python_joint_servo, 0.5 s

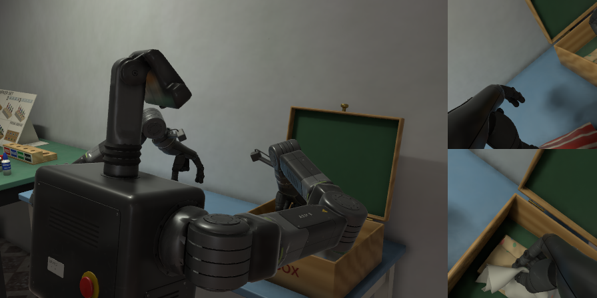R joints 91 10 -71 70 63 -90 58, 595 13 84, -33 9 -94, 94 0 -34, 0, tips 13 39 125, 25 49 125, 2 50 125, -10 43 56, -22 42 51. L joints 68 58 -33 111 63 -91 33, 530 307 167, -1 -4 -100, -100 8 0, 80, tips 15 1 124, 24 -94 125, 7 -94 125, -10 -40 66, -22 -39 60. Torso joints 175. Base. Camera -436 -654 615, 74 62 -25, 64 -77 -1
right.servo_j([1.586, 0.170, -1.240, 1.225, 1.098, -1.565, 1.015])
right.gripper.move(0.000)
right.move_thumb(0.013, 0.039, 0.125)
right.move_index(0.025, 0.049, 0.125)
right.move_middle(0.002, 0.050, 0.125)
right.move_ring(-0.010, 0.043, 0.056)
right.move_little(-0.022, 0.042, 0.051)
left.servo_j([1.192, 1.010, -0.576, 1.937, 1.101, -1.592, 0.572])
left.gripper.move(0.080)
left.move_thumb(0.015, 0.001, 0.124)
left.move_index(0.024, -0.094, 0.125)
left.move_middle(0.007, -0.094, 0.125)
left.move_ring(-0.010, -0.040, 0.066)
left.move_little(-0.022, -0.039, 0.060)
torso.move(0.175)
base.move(0.000, 0.000, 0.000)

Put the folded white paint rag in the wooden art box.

right.servo_j([1.575, 0.115, -1.245, 1.067, 1.104, -1.525, 0.925])
right.move_thumb(0.017, 0.062, 0.115)
right.move_index(0.020, 0.038, 0.121)
right.move_middle(0.005, 0.039, 0.119)
right.move_little(-0.021, 0.042, 0.051)
left.move_thumb(0.015, 0.000, 0.124)
left.move_little(-0.021, -0.039, 0.060)
